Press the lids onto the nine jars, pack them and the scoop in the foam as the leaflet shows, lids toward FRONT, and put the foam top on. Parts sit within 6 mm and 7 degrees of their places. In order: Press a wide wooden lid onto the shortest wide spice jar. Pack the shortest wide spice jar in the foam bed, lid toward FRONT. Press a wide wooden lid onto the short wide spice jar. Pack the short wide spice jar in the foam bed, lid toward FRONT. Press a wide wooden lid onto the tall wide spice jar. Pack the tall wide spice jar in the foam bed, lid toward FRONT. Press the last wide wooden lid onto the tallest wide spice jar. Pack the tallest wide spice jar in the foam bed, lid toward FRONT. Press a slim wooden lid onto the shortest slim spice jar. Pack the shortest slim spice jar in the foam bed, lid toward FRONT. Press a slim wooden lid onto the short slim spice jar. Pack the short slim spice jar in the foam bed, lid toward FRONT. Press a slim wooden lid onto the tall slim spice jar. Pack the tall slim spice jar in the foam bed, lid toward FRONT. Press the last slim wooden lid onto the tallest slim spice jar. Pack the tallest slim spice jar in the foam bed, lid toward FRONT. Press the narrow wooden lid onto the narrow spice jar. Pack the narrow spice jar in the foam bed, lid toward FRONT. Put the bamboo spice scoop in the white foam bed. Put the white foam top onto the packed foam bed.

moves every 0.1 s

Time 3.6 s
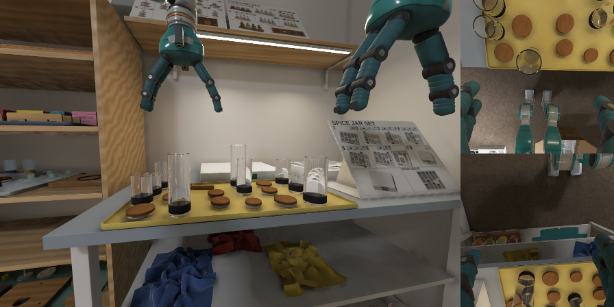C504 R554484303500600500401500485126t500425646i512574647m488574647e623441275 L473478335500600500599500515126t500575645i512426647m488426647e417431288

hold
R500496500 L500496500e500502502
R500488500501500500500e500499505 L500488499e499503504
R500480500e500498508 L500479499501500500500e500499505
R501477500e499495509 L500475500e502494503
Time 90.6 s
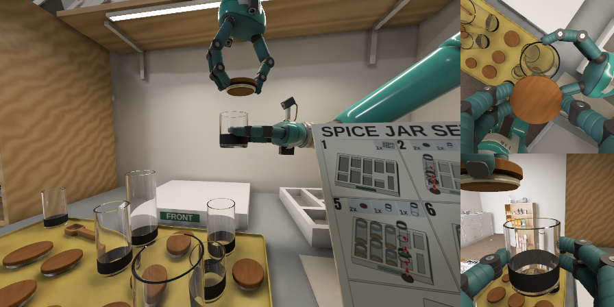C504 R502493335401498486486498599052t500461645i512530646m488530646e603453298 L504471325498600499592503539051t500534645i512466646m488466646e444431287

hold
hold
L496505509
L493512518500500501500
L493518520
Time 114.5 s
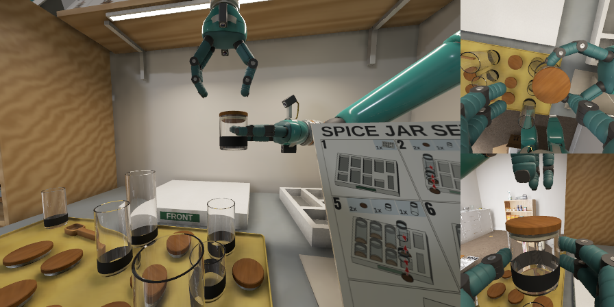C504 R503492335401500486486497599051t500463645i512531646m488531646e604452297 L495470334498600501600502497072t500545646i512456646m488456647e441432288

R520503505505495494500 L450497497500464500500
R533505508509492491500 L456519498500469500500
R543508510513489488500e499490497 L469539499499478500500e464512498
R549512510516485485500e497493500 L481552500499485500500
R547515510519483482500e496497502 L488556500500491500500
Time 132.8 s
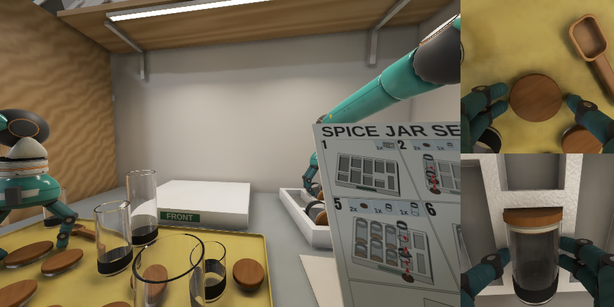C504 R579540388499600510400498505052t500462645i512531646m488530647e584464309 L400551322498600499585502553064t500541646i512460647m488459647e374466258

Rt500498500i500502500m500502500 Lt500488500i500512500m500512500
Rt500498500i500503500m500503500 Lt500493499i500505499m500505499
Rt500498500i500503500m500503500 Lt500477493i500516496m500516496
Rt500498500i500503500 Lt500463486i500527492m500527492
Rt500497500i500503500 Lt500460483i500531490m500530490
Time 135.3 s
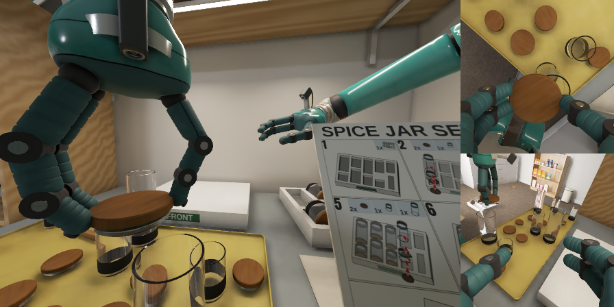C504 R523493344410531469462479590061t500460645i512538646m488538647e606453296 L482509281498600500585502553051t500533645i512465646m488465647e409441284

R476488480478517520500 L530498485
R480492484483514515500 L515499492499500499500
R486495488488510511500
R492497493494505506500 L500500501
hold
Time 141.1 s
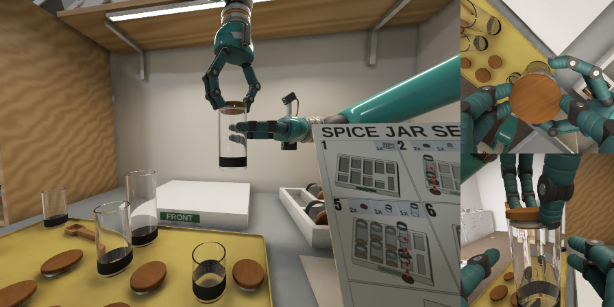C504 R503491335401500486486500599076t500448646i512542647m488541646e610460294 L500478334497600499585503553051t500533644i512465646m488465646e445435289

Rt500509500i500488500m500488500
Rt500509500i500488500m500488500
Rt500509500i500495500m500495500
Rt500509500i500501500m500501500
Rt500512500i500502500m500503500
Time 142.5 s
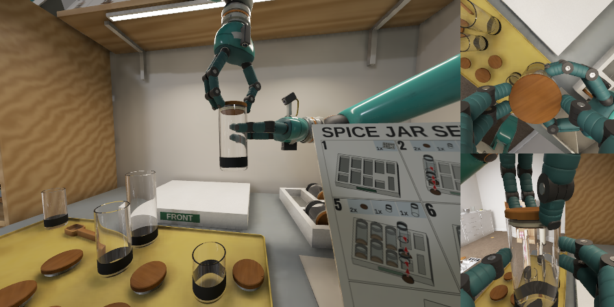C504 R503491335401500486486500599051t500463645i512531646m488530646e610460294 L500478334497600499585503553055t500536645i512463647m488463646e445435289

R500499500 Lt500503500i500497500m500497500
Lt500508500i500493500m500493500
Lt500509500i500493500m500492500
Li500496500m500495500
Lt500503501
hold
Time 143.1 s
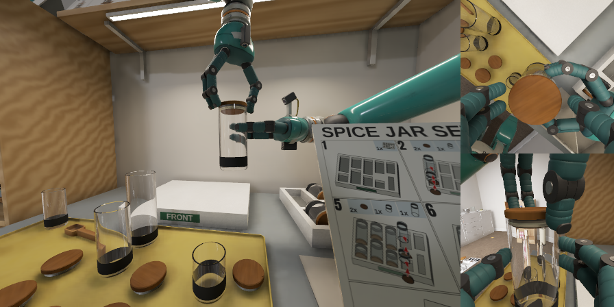C504 R503491335401500486486500599051t500463645i512531646m488530646e610460294 L500478334497600499585503553072t500545645i512456647m488456647e445435289

L500493500m500501500
L500481500
L494474492500507500500
L482474479500520500500e475482491
R505501501502498498500 L471488469500529500500e456484490
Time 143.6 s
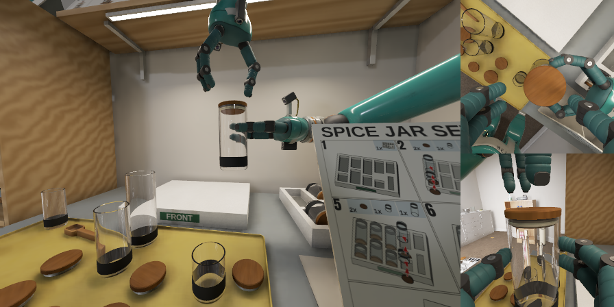C504 R503491335401500486486500599051t500463645i512531646m488530646e610460294 L497468330497600500591503541071t500545646i512456647m488456647e441430286

R514502503506495495500 L467510464500533500500e446497492
R527505506512490490500 L469531466499531500500e449512497
R540508509518485485500 L474545471499527500500e456521499
R549510511522482481500e492482502 L478552475499524500500e462524499
R552512511524480479500e490483504 L479554476499522500500
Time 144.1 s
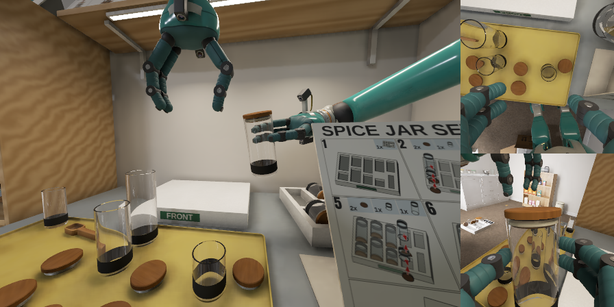C504 R520495338409528469463480591051t500463645i512531646m488530646e608453294 L481485313497600502599503487071t500545646i512456647m488456647e414435284

R553513511525479478500e490485504 L479553476499522500500
R552517510525479478500e491487503 L479554476499522500500e472532499
R550519510525479478500 L479553477499522500500e473535497
R549523509525479478500 L479553477499522500500
R548526508526478478500 L480552477500522500500
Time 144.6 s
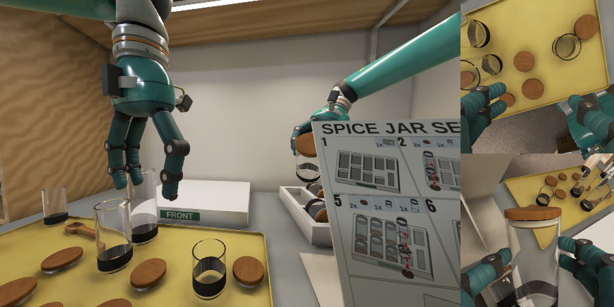C504 R549505344445576465422469555051t500463645i512531646m488530646e606446295 L470514300498600501585502447071t500545646i512456647m488456647e399452282

R545528507526478478500e507487490 L481549478500521500500
R543531506525479478500e510489488 L483543481499517500500
R540532506523480480500e512493487 L487532486500513500500
R533529504519484483500 L492521491500508500500
R523520503514488488500 L497507497
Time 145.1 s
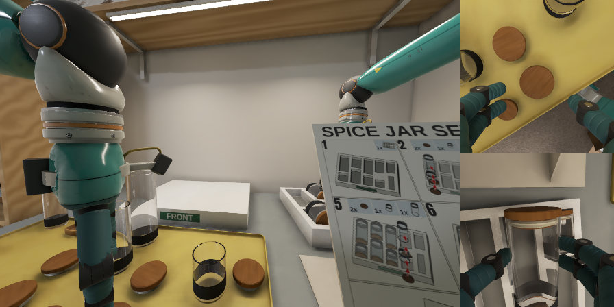C504 R573523348488599492401489511051t500463645i512531646m488530646e611443288 L462535290499600502566502425071t500545646i512456647m488456647e391463277

R513512502509493493500
R505504501
hold
L500500500
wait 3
R500498500
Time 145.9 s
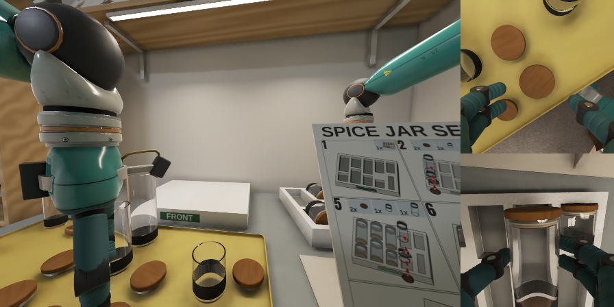C504 R577526349494600499400494504051t500463645i512531646m488530646e613443286 L462536290498600502566502425071t500545646i512456647m488456647e390463277

hold
hold
hold
R501508500506500499500 L501511500
R501516500512501499500 L501522500
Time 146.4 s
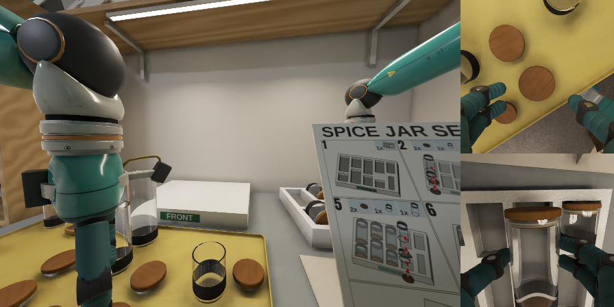C504 R577528349495600505400495504051t500463645i512531646m488530646e614443285 L462539290498600501566502425071t500545646i512456647m488456647e391465278

R500516498509501499500 L501527500
R499513497 L500526500
R499512497 L500522500
R500512495499500500500 L500517500
R500510497497500501500 L500509500
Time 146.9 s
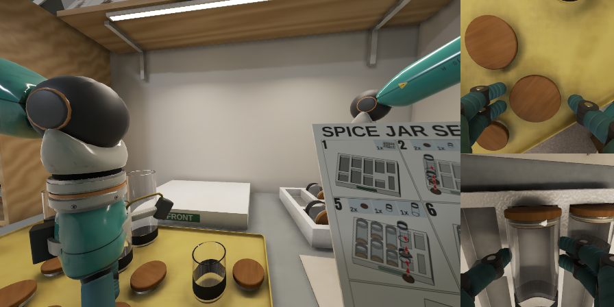C504 R577535348496599509400495505051t500463645i512531646m488530646e616445284 L462551290498600501566502425071t500545646i512456647m488456647e392473279

R500510501496500501500
R500512503495500500500 L500500500
R500512504495500500500
R500507503497500500500
R500502501499500500500
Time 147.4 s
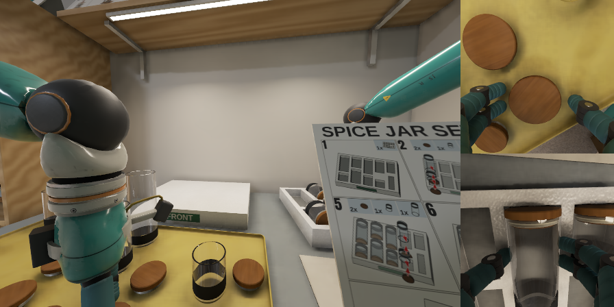C504 R577540349495600502400495505051t500463645i512531646m488530646e612448289 L462551290498600502566502425071t500545646i512456647m488456647e392473279

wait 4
R501500500
hold
R501500500
hold
hold
Rt500531491i500474492m500473492 Lt500496500i500504500m500504500
Rt500511498i500491498m500491498 Lt500488500i500512500m500512500
Rt500499500i500501500m500501500 Li500512500m500512500
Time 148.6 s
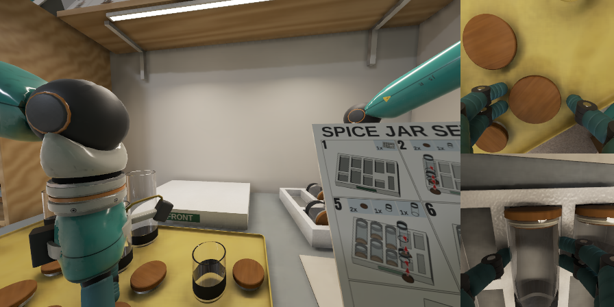C504 R577541349495600502400495505052t500462645i512531646m488531647e612448289 L462551290498600502566502425064t500541646i512460647m488460647e392473279

Rt500498500i500502500m500502500 Lt500488500i500512500m500512500
Rt500497500i500503500m500503500 Lt500493498i500504499m500505499
Rt500497500i500503500m500503500 Lt500477493i500515496m500516496
Lt500463485i500527492m500527492
Lt500461484i500530491m500531491
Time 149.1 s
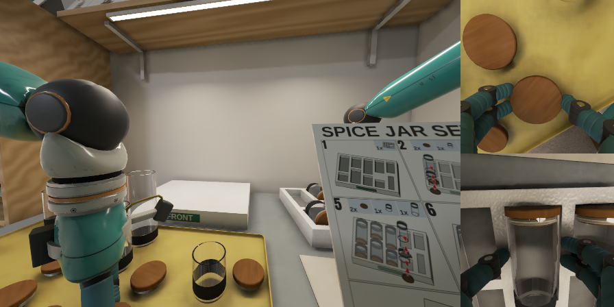C504 R577541349495600502400495505059t500459645i512535647m488534647e612448289 L462551290498600502566502425052t500535645i512465646m488465646e392473279

R500499500t500498500 L500498500t500460483i500533490m500534490
R500489500 L500488500m500534489
R499477500t500501500i500503500m500503500 L499476502
R497466500498501502500t500503500e501488494 L496463507
R493460499495503504500m500503500e499487495 L494454513
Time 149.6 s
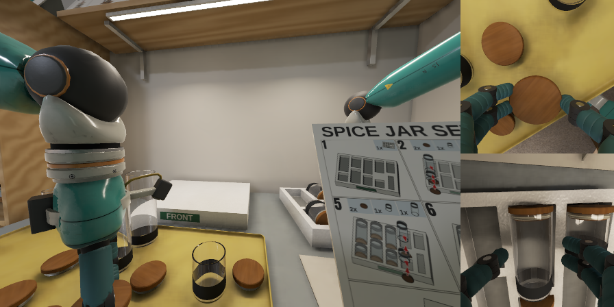C504 R576531349494600501400494506062t500458645i512537647m488537647e613445287 L461541292498600502566502425051t500534645i512466646m488465646e390467278

R482459498490508508500e494491502 L492449518
R471463496484513513500e489496509 L490450522
R465468495480516517500e486500513 L486456530
R464472494477518519500 L483464538
R463474494477519520500 L481468543e502485498
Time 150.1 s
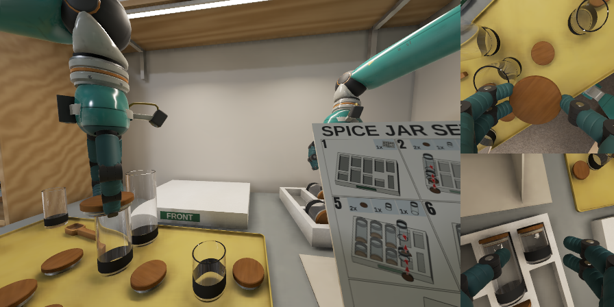C504 R561511346466591476409475535061t500460645i512538646m488538647e608443291 L455516306499600501566502425051t500534645i512466646m488465646e388454274

R464475494477519521500 L480470544
R465476494477518521500 L479474544
R465477494476519520500 L480479543
R465477493477519520500 L485485535
R465476492477519521500 L489491524
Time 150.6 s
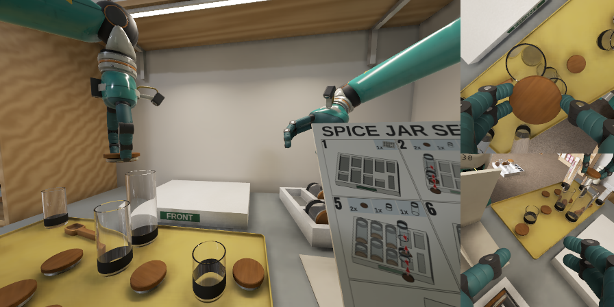C504 R542499342429559462437470572061t500460645i512538646m488538647e607449294 L445503327499600501566501425051t500533645i512466646m488465646e392451276

R464475491477519521500 L494496512
R462475491477518520500
R463476491479517519500
R466478492481516517500
R474483494485513513500
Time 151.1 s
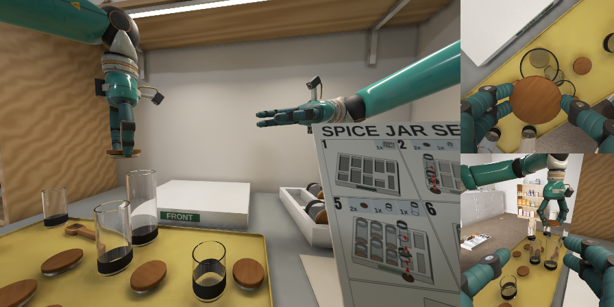C504 R519483337403510478477493597061t500460645i512538646m488538647e614453289 L443502332499600501566502425051t500534645i512466646m488465646e393451277

R482489495491508509500
R491494498496504505500
R497498500
hold
hold
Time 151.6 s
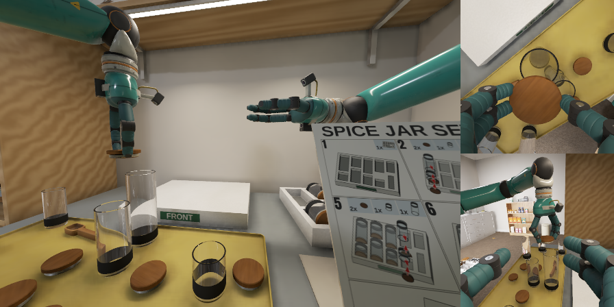C504 R514480336401500485485500599061t500460645i512538646m488538647e615454288 L443502332499600501566502425051t500534645i512466646m488465646e393451277

L508507506501501500500
L516516511
L515521510501500500500
L509520506
R500500499 L504516502
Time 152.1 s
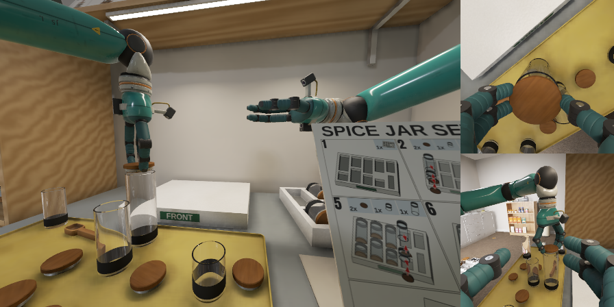C504 R514480336401500485485500599061t500460645i512538646m488538647e615454288 L448510336499600503566503425051t500534645i512466646m488465646e397454281

L501512501
L500506500
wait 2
Lt500470490i500525493m500526493
Lt500489498i500509499m500509499
Lt500501500i500499500m500499500
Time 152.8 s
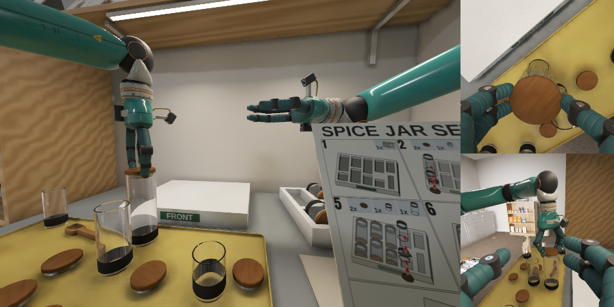C504 R514480336401500485485499599061t500460645i512538646m488538647e615454288 L448513336499600503566503425053t500535645i512465647m488464647e397456281

Lt500502500i500498500m500498500
Lt500503500i500497500m500497500
Lt500503500i500496500m500496500
Lt500507500i500494500m500494500
Li500496500m500496500
Lt500504500m500498500
hold
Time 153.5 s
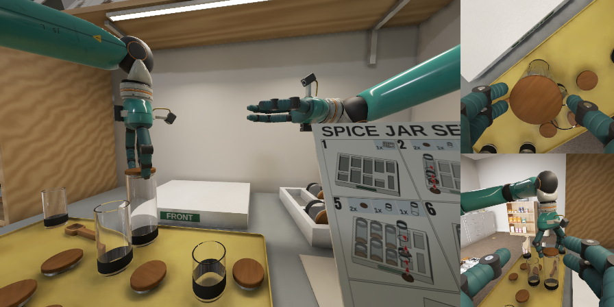C504 R514480336401500485485499599061t500460645i512538646m488538647e615454288 L448513336499600503566503425067t500543645i512459647m488458647e397456281

L500499500
L500492500
L500486501
L500489501
L500496500
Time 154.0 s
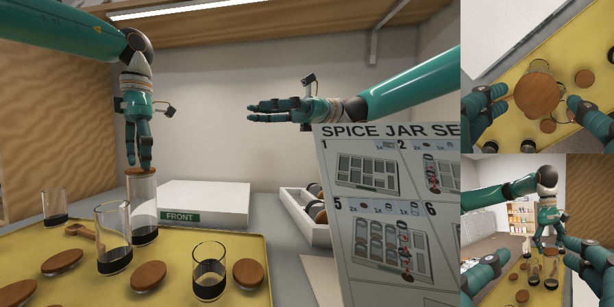C504 R514480336401500485485499599061t500460645i512538646m488538647e615454288 L448509336499600503566503425068t500543645i512458647m488458647e397454281

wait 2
Lt500495501i500504500m500504500
Lt500488501i500512500m500512500
Lt500488500i500512500m500512500
Lt500488500i500512500m500512500
Lt500488500i500512500m500512500
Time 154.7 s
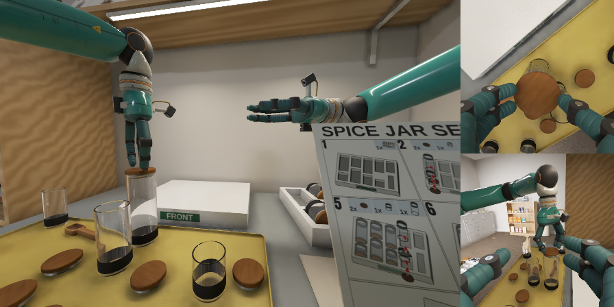C504 R514480336401500485485499599061t500460645i512538646m488538647e615454288 L448509336499600503566503425044t500531646i512470647m488469647e397454281

Lt500495499i500504499m500504499
Lt500482494i500513496m500513496
Lt500498500i500501500m500502500
Lt500486496i500511498m500511498
Lt500505503i500499502m500499502
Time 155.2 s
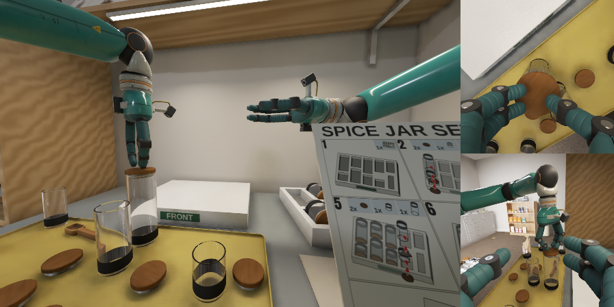C504 R514480336401500485485499599061t500460645i512538646m488538647e615454288 L448509336499600503566503425020t500518644i512480645m488480645e397454281

Lt500493498i500506499m500506499
L501501500499500500500t500508503i500496502m500496502
L501503500i500497501m500497501
L500506500499500500500t500507502
L500508500
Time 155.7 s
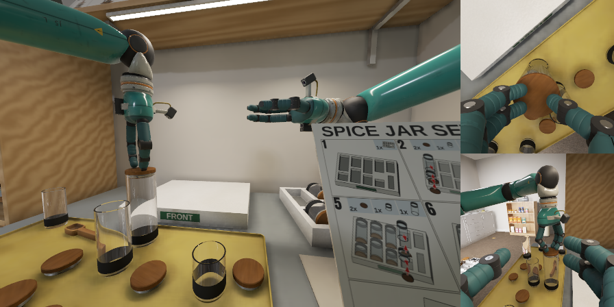C504 R514480336401500485485499599061t500460645i512538646m488538647e615454288 L448510336499600502566502425022t500519645i512480646m488481646e397455281

L500512500t500503501
L500514500t500504501i500499500
L500515500t500505502m500498501
L499513500i500499501
L499509500t500506503
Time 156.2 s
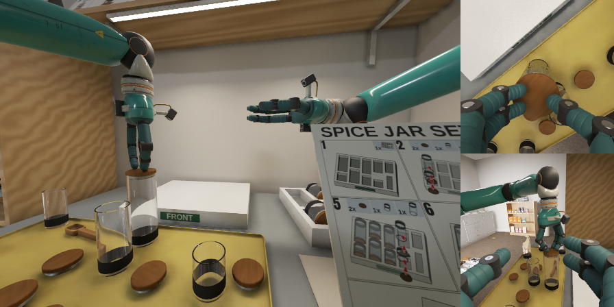C504 R514480336401500485485499599061t500460645i512538646m488538647e615454289 L449510336499600502566502425022t500519644i512480646m488480646e397455282

L499504500m500498502e501496500
Lt500507503i500498501e500496499
Lt500507503
Lt500507502m500497501
Lt500507502
Lm500496501
Lt500507502
R499500501
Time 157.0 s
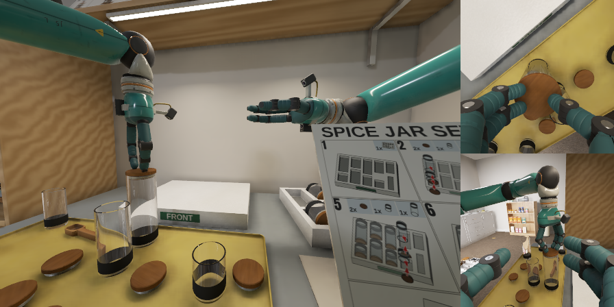C504 R514480336401500485485499599061t500460645i512538646m488538647e615454289 L448510336499600502566502425025t500521645i512479647m488480647e398454281

Lt500507502m500496501
R499500501 Lm500495501
hold
Lt500508502
hold
Rt500492500i500509500m500509500 L500503499t500516501i500491500m500487500
Rt500484500i500517500m500517500 L500498499t500527499i500480499m500476499
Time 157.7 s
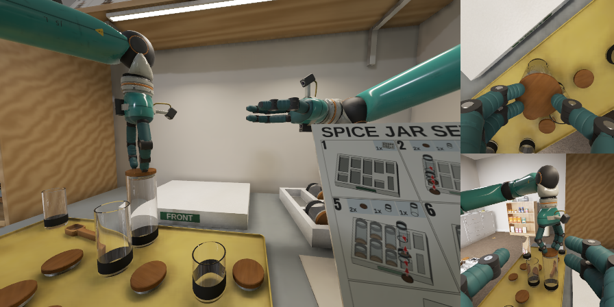C504 R514480336401500485485499599069t500457645i512542647m488542647e615454289 L449510336499600501566502425037t500529646i512475647m488474647e398454281

Rt500476500i500524500m500524500 L499496500t500532498i500474498m500471498
Rt500480501i500523500m500523500 Lt500515498i500485499m500484499
Rt500487500 L500498500t500499500i500495500m500498500
Rt500493500 Lt500491501i500502501m500505501
L500499500
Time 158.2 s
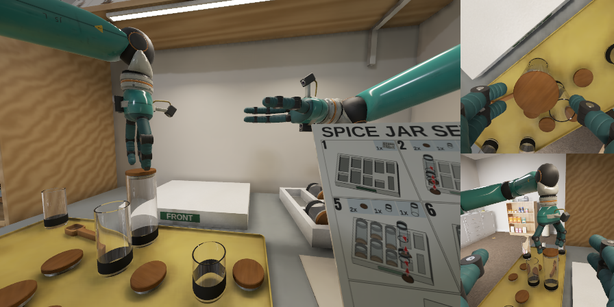C504 R514480336401500485485499599118t500433646i512568647m488568647e615454289 L448508336499600502566502425070t500545646i512458646m488457646e398453281

L500499500
L500499500
L500499500m500501500
L500500500
L500502500
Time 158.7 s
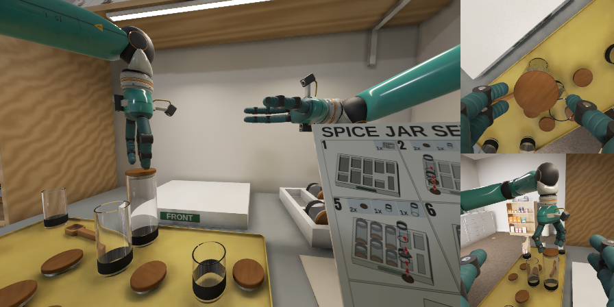C504 R514480336401500485485499599120t500431646i512568647m488568647e615454289 L448508336499600502566502425066t500542646i512459647m488459647e398453281

L500506500
L500509500
L500511500
L501511500
L501508499
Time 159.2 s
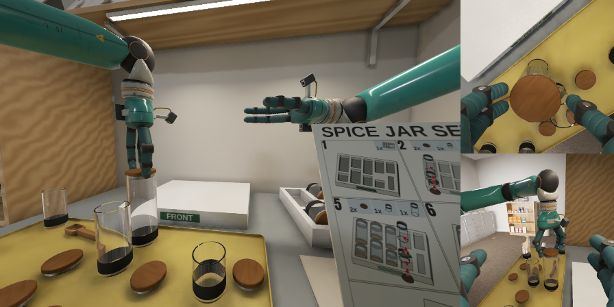C504 R514480336401500485485499599120t500431646i512568647m488568647e615454289 L449513336499600502566502425066t500542646i512459647m488459647e397455281

hold
L499501500
hold
hold
L500500501t500492500i500508500m500508500
Lt500488500i500512500m500512500
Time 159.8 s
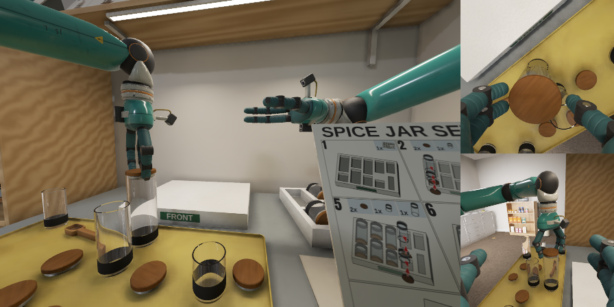C504 R514480336401500485485499599120t500431646i512568647m488568647e615454289 L448514336499600502566502425064t500541646i512460647m488460647e397456281

Lt500488500i500512500m500512500
Lt500497499i500502499m500502499
Lt500481495i500512497m500513497
L500498500t500467487i500524493m500524493
L501486500t500461484i500530491m500530491
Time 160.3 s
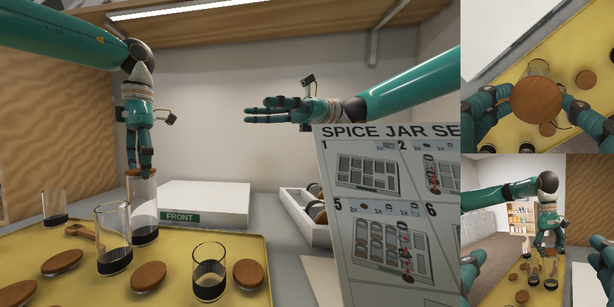C504 R514480336401500485485500599120t500431646i512568647m488568647e615454289 L448513336499600501566502425051t500534645i512465646m488465646e397456281

L505472500i500530491m500531491
L523465499t500461483i500534489m500534489
L542463497
L552461497
L553461497
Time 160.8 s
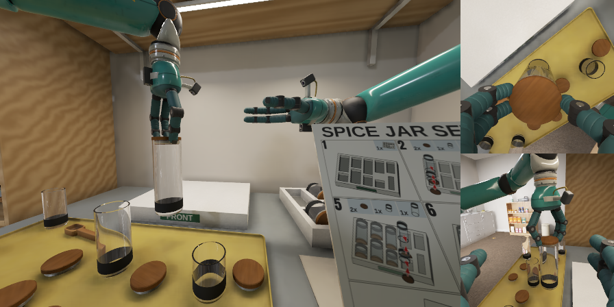C504 R514480336401500485485499599120t500431646i512568647m488568647e615454289 L467493335499600502566502425051t500533645i512466646m488465646e409447286

L552462497
L552462497
L551463497
L549465497
L539472497
